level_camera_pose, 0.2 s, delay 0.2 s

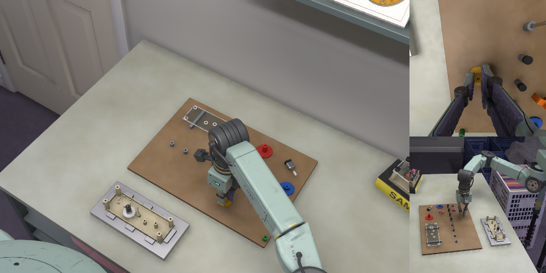R 56 1114 658, 0 100 0, 55 0 84, 10. Base. Camera 1148, 0 80 61, 100 -1 0
R514778414500600500555500584010 B500500500

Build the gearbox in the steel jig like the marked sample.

R514772414500600500555500584000
